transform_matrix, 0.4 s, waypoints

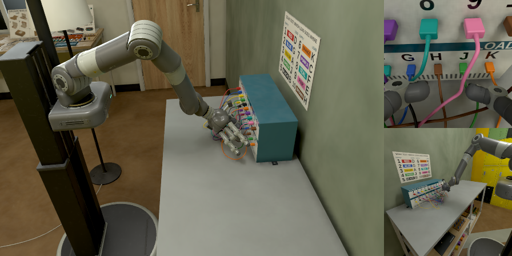R 741 -1 91, 79 -4 -61, -9 -99 -5, 44, tips 0 -35 158, 30 122 159, 0 32 160, -30 124 157. Base. Camera 477 -1133 893, 3 83 -55, 100 -7 -5
matrix: 0.600 -0.091 0.795 0.741 -0.096 -0.995 -0.041 -0.001 0.794 -0.052 -0.605 0.091; gripper: 0.044; thumb: 0.000 -0.035 0.158; index: 0.030 0.122 0.159; middle: 0.000 0.032 0.160; ring: -0.030 0.124 0.157
base: 0.000 0.000 0.000

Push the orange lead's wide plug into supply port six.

matrix: 0.591 -0.093 0.801 0.748 -0.095 -0.994 -0.046 -0.002 0.801 -0.049 -0.596 0.082; gripper: 0.043; thumb: 0.000 -0.034 0.158; index: 0.030 0.125 0.156
